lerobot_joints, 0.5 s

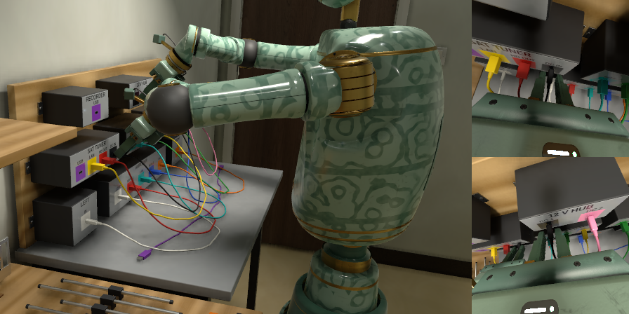R joints 97 24 -82 103 84 -108 -68, 585 -66 310, 67 0 -74, 0 -100 0, 20. L joints 87 24 -92 101 65 -93 -69, 588 69 187, 67 0 -74, 0 -100 0, 20. Torso joints 325. Base. Camera 82 1110 531, 19 -94 -29, -97 -22 7
{"right_j1.pos": 96.9, "right_j2.pos": 23.7, "right_j3.pos": -82.1, "right_j4.pos": 103.1, "right_j5.pos": 84.3, "right_j6.pos": -108.0, "right_j7.pos": -68.3, "right_grip.pos": 18, "left_j1.pos": 86.7, "left_j2.pos": 24.2, "left_j3.pos": -91.8, "left_j4.pos": 100.9, "left_j5.pos": 65.4, "left_j6.pos": -93.4, "left_j7.pos": -68.9, "left_grip.pos": 18, "t1.pos": 325.0, "forward.pos": 0.0, "left.pos": 0.0, "turn_left.pos": 0.0}

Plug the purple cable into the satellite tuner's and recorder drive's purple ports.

{"right_j1.pos": 102.5, "right_j2.pos": 26.1, "right_j3.pos": -82.5, "right_j4.pos": 110.2, "right_j5.pos": 93.5, "right_j6.pos": -114.7, "right_j7.pos": -59.5, "right_grip.pos": 18, "left_j1.pos": 90.0, "left_j2.pos": 25.9, "left_j3.pos": -91.3, "left_j4.pos": 110.1, "left_j5.pos": 72.8, "left_j6.pos": -104.3, "left_j7.pos": -58.3, "left_grip.pos": 18, "t1.pos": 325.1, "forward.pos": 0.0, "left.pos": 0.0, "turn_left.pos": 0.0}
